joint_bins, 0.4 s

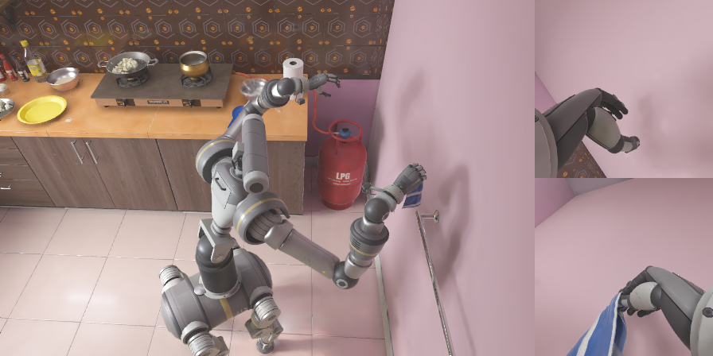R joints 75 51 21 112 60 -60 18, 627 -411 511, 90 29 -32, 38 -15 91, 0, tips 14 39 105, 19 46 107, 3 37 105, -10 38 103, -23 40 92. L joints 117 39 -41 114 -138 79 -136, 689 113 489, 72 -20 -67, -64 18 -74, 40, tips 13 -13 104, 18 -66 105, 3 -66 105, -11 -66 102, -23 -68 92. Torso joints 153. Camera -198 -991 1421, 32 62 -71, 87 -49 -4

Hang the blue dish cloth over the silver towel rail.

128 152 138 90 142 135 82 0 128 128 128 128 128 128 128 128 128 128 128 128 128 128 128 127 133 131 133 132 129 128 126 128 128 128 128 128 128 128 128 128 128 128 128 128 128 128 128
